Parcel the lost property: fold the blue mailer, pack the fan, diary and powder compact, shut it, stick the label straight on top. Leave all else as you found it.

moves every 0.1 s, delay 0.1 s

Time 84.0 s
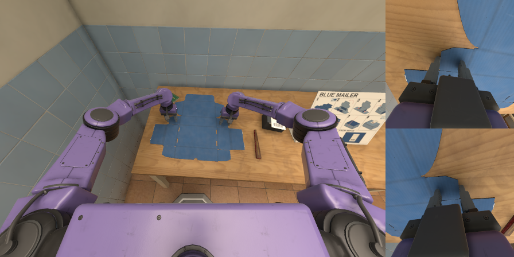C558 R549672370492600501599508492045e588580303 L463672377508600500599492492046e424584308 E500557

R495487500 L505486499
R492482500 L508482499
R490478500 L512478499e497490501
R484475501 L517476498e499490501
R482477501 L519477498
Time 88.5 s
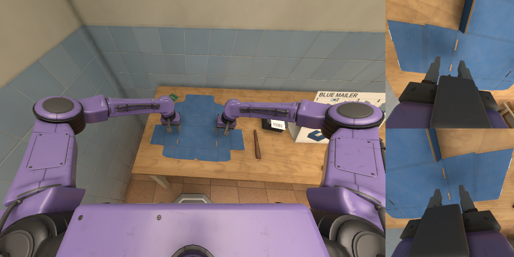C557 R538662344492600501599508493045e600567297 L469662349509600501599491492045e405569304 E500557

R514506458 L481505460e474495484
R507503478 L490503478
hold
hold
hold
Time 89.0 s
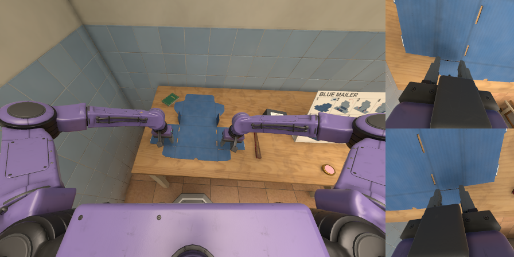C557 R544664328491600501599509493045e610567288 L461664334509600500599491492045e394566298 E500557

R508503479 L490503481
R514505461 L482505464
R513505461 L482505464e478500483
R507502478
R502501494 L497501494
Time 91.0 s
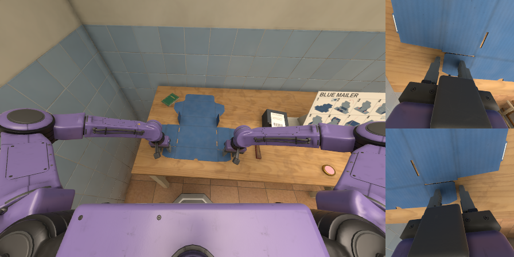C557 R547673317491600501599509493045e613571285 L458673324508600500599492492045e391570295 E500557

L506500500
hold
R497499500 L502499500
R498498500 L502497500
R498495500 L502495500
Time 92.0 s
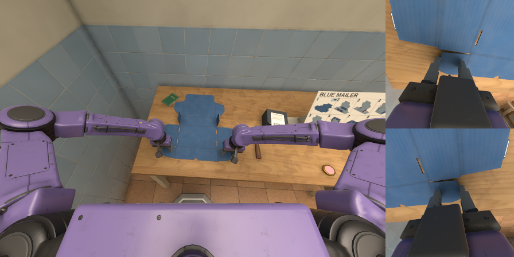C557 R545670317492600501599508493046e612569286 L460670324508600500599492492046e392568296 E500557

R484476501e497490503 L516476499e502490501
R482477501500500501500e495492505 L518478498e506492503
R492489501 L508490499
R505504500 L495504500
R516518499 L485518501
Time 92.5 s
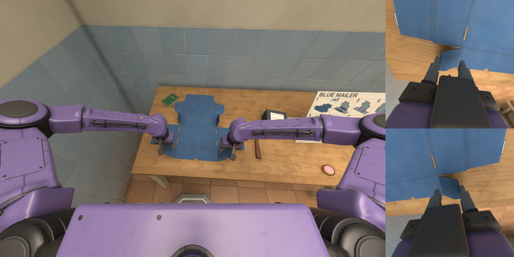C557 R540661317493600501599507492045e611565287 L464661324507600500599493492046e393563297 E500557

R518525499 L482525501
R512528499 L488527501
R504527500 L496527500e502517503
R496519500e494510508 L504518500
R492508501e494505507 L508508500
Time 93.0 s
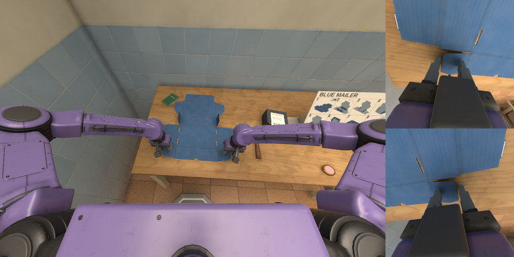C557 R545670317492600501599508493045e613569285 L459670324508600499599492492045e391568296 E500557

R490495501e496501504 L510496499
R487487500 L512488499
R484482501 L515482499
R480480501 L519480498
R476481501 L524482498
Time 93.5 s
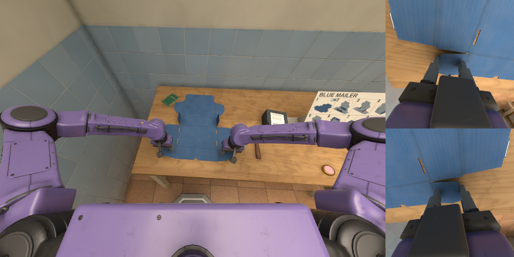C557 R543669317494600501600506492048e611569287 L461669324506600500600494493048e393568297 E500557

R472484502500500503506 L527485497499500497506
R468488502 L531489497
R471489503500500502510e485497513 L527489499e515497509
R471490502e483498514 L529491499500500499510
R470493502e481501515 L530494498
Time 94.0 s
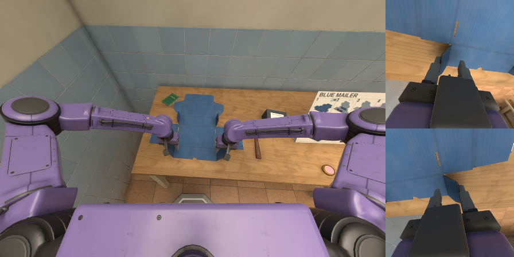C557 R534662318493600501599507492045e606565292 L471662323508600499599492493045e398564300 E500557

R471498502500500504500 L530498497500500496495
R471504502501500508500 L528504498500500492500
R473512502501500512490 L527510498499500488500
R475517502501500513500 L524517498499500488500
R480524501501500511500 L520523498499500490500
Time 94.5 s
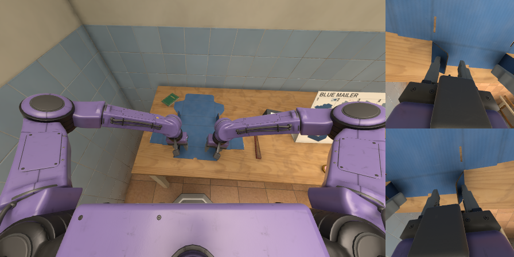C557 R521662319485599501599515492050e600567297 L483662322515599499599485493045e404566303 E500557

R486527501501500507500 L514527499500500492500e503524501
R493522500500500504500 L508521500e501519500
R498511500 L503510500
R503493500500500499500 L497494500500500501500
R508481499500500496500e506488497 L492482501500500504500
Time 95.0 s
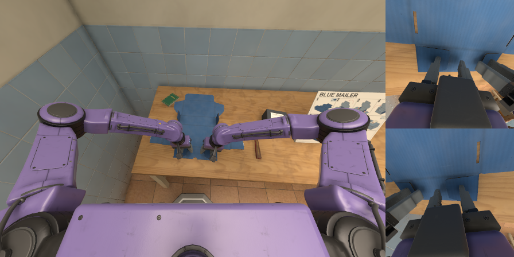C557 R515670320475597502597525492045e598574298 L489670322525597498596475493045e405574304 E500557

R518473499500500492500 L483474502500500508500
R526473498499500489500 L474473502501500511500
R534482497499500488500 L466482501501500512500e490480494
R537490501499500490500 L464490506501500510500
R532498521 L471498525500500507500
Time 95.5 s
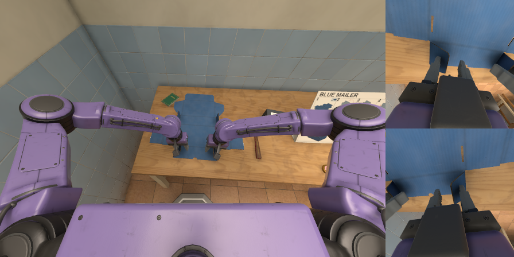C557 R523661319486599502599514492045e601566296 L481661322514599499599486492045e403565303 E500557

R527502541499500497500e503503498 L479502545e501504501
R536506543e509507493 L471506547e493508497
R551509529e523508481 L454509536e477510487
R565510513e533507469 L438510523e465508479
R569508505e535506464 L432508515e463507475
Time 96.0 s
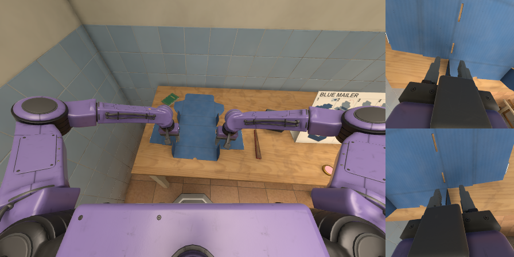C558 R539662330491600500599509492045e606567291 L468662336508600499599491492045e399566300 E500557

R570508503e532506463 L431508514e467506475
R566508504e526506466 L435509514e470507476
R547507504 L454507511e481505483
R524504502 Le490503491
L494501501
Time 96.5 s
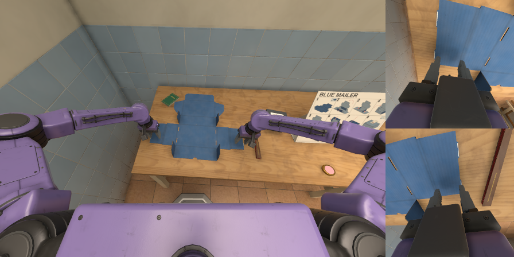C558 R567666333491600501599509492045e619570276 L440666343509600499599491492045e385570290 E500557

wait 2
R500500500 L500500500
hold
R500500501
L500500501
hold
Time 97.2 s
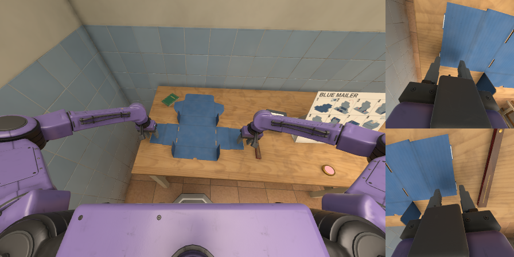C557 R569666333491600501599509492045e620570276 L438666343508600499599492492045e384570290 E500557

hold
hold
hold
R502510518 L496510519
R504519533 L493519536500501499500
R503522534 L494522536
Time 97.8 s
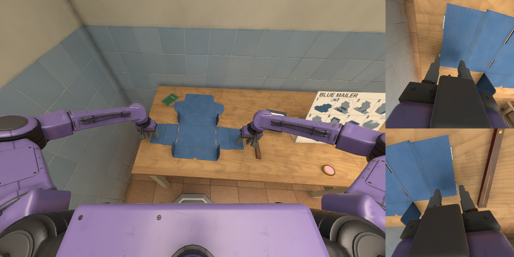C557 R569667334491600501599509492045e619570277 L438667345508600499599492492045e385571291 E500557

R500516520 L498517522
R497507506 L503508506
R495501499 L505501498
R493500499 L507501498
R492501502 L508501500
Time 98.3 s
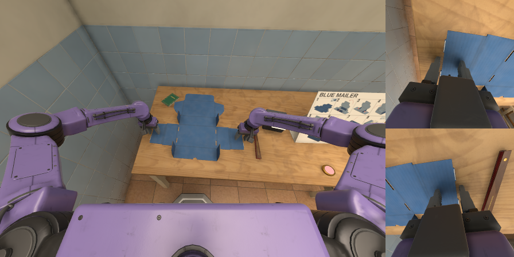C557 R569673343491600501599509492045e613572285 L438673354509600499599491492045e391575296 E500557

hold
R497500501 L504500501
R498499500 L502499500
R498498500 L502498500
R498495500 L502496500
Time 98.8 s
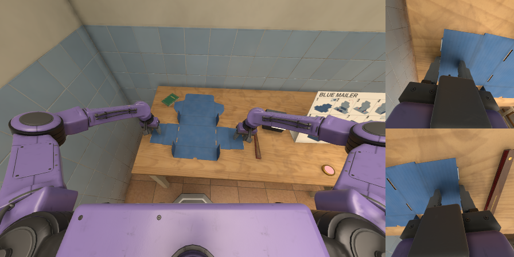C557 R567673343492600501599508492046e612572285 L439673354508600499599492492046e392574296 E500557

R497493500e502499498 L502494500
R497491500e502499498 L503491499
R496489500e502499498 L504489499
R495486500e503496498 L506485499
R492483500e501494497 L508483499
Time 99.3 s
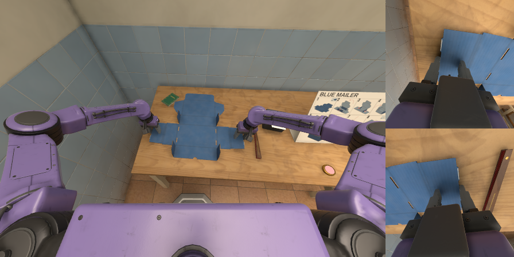C558 R567670343492600501599508492046e613571285 L439670354508600499599492492046e391573296 E500557

R489481501e501494499 L511481499
R486480501 L514480499e500494500
R483481501 L517481498
R482483501 L517484498
R493493500 L507494499
